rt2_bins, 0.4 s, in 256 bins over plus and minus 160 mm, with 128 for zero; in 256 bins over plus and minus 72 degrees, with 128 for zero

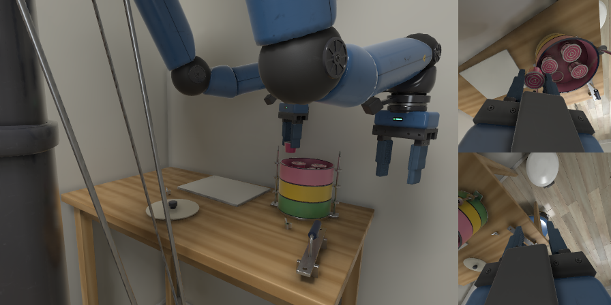R 509 -170 181, 0 0 -100, 0 -100 0, 50. L 546 171 192, 0 0 -100, -23 -97 0, 40. Base. Camera -47 -449 317, 51 84 -19, 86 -51 2

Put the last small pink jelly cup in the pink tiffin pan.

0 128 128 128 128 128 128 120 94 79 113 129 128 129 153 128 128 128
